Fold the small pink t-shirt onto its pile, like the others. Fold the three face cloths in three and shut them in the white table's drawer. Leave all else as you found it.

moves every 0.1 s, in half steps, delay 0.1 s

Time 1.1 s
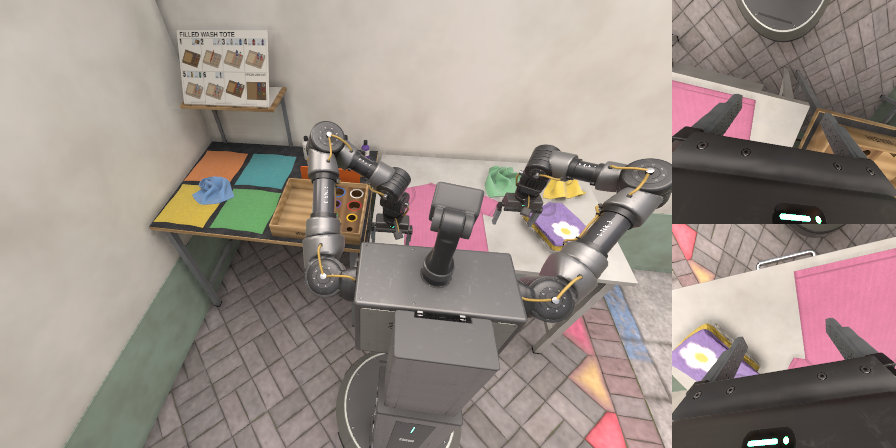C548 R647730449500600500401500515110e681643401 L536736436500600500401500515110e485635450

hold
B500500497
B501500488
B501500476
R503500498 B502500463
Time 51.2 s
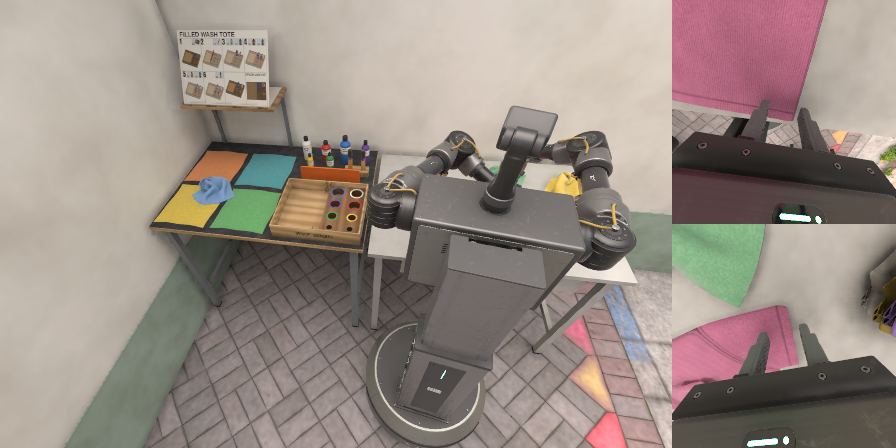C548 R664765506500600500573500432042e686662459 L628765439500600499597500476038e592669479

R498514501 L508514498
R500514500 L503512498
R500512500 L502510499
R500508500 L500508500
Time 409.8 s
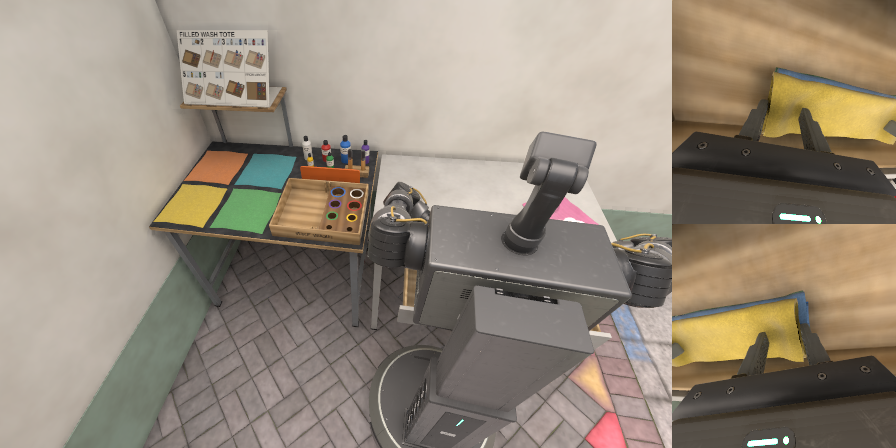C548 R648788398485599503597515483050e718703392 L593788407515599498597484483049e548700457

R511498498498500492500 L489498502501500509500
R508496498499500494500 L492496502501500506500
R506492499 L494492501
R503488498 L496486500
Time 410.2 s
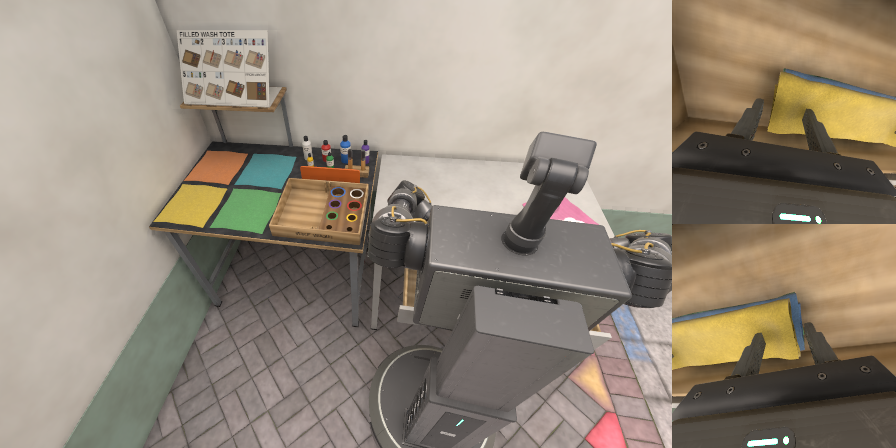C548 R650788397489599502598511483056e717702395 L591788408511599498598489483055e550699457

R502482499 L498482501
R500478500 L500478500
R500472500 L502472499e514474508
R500470500499500503500 L500470500e512474509
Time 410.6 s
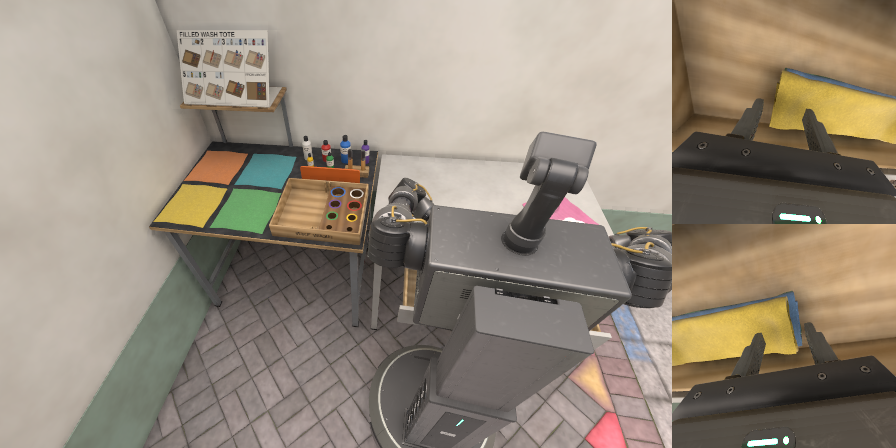C548 R650784397489599502598511483056e717700397 L591784407511599498598489483055e552695458

R500474500 L498474501499502498500e505476509
R500480500e503480512 L499480498e501486509
R498488501e500484512 L500488500499500498500e500492504
R500494500500500500500e500492504
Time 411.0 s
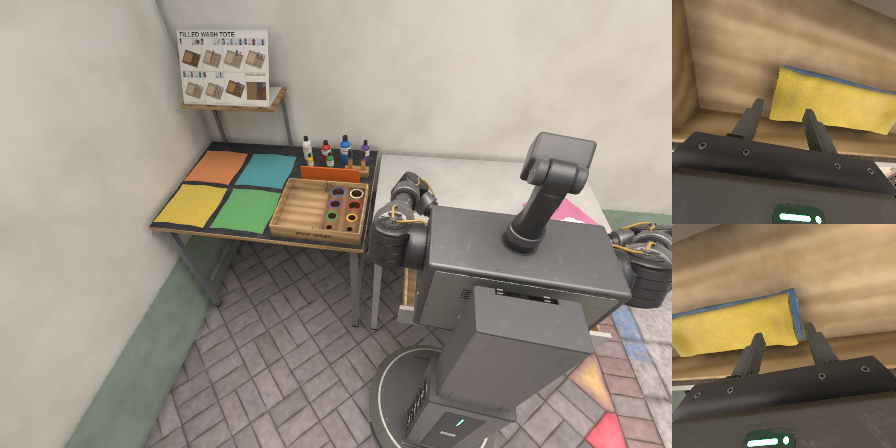C548 R650779397488599502598512483056e718696399 L591778407512599498598488482055e553692459

Re500498500
R500500500
R500500500 L500498500
R506492499503506505500 L498490504500498500500
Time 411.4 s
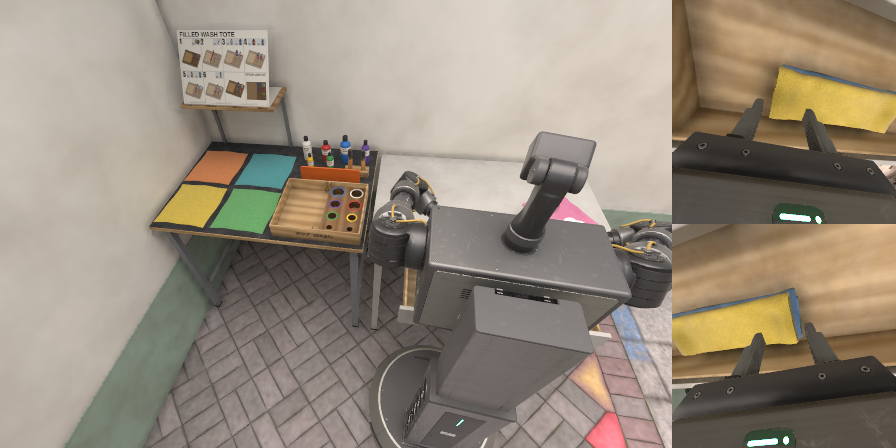C548 R650778397488599502598512483056e718696399 L591778408512599498598488482055e552692459

R514482496504512511495 L497478507
R525472492508520516500 L497462511501496497500e504458514
R534464491509528523491 L496448516501494497500e511428519
R538460489509536527500 L493440523500494500500e505422520
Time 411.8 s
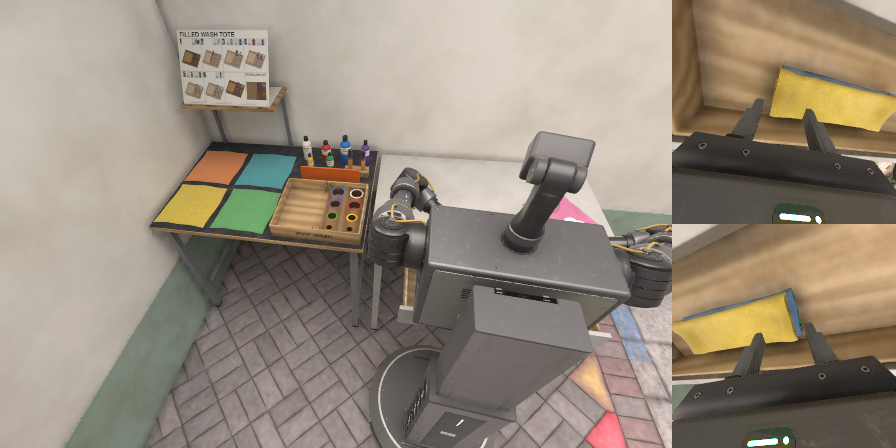C548 R654774396480598507594521473047e731691382 L590773410513599498598487485055e553683462

R536458490509540527497 L492438526498492501500e488428523
R529466490510540524500 L489444528499492498500e478440518
R519476489508540521500 L487452529499492498500
R508488486506542515500 L485464530500492500500
